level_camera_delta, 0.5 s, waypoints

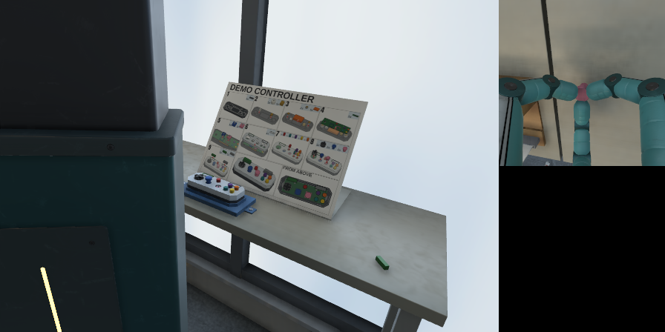R -414 349 1027, -9 98 19, 45 21 -87, 12, tips 0 -14 136, 13 7 136, -13 7 137. Base. Camera 376, 2 38 92, 100 -6 0

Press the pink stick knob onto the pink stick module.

R623465371500505500488t500504497i495497496m506497496 B500500500
